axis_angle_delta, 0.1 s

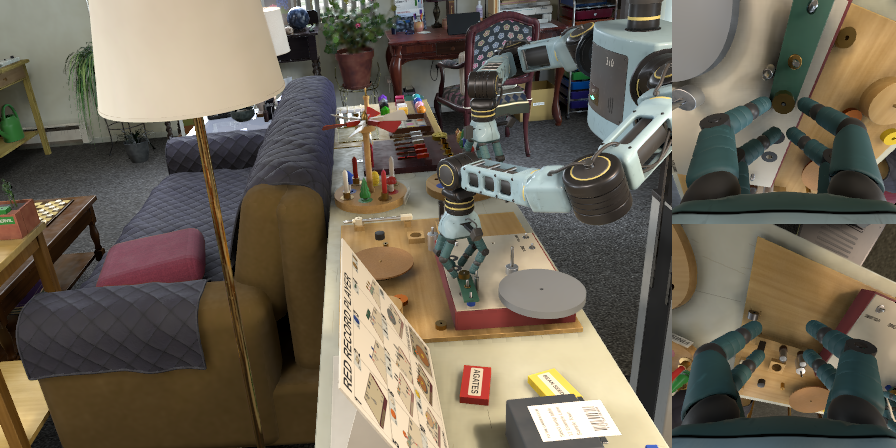R 341 -199 182, 0 0 -100, -35 94 0, 45, tips 18 -30 131, 19 31 131, -19 30 131, -19 -31 131. L 457 157 97, 0 0 -100, 96 27 0, 26, tips 18 21 130, 19 -21 131, -19 -10 128, -19 10 128. Base. Camera 638 1358 772, 6 -91 -42, -100 -2 -10

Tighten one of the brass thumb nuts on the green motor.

right position: 0.0 0.0 0.0; rotation: 1.00 -0.01 -0.04 0.1; gripper: 4.5; thumb: 0.0 0.0 0.0; index: 0.0 0.0 0.0; middle: 0.0 0.0 0.0; ring: 0.0 0.0 0.0
left position: 1.0 0.6 0.0; rotation: 0.00 0.00 1.00 38.0; gripper: 2.7; thumb: 0.0 0.0 0.0; index: 0.0 -0.1 0.0; middle: 0.0 -0.8 0.2; ring: 0.0 0.8 0.2
base: 0.0 0.0 0.0
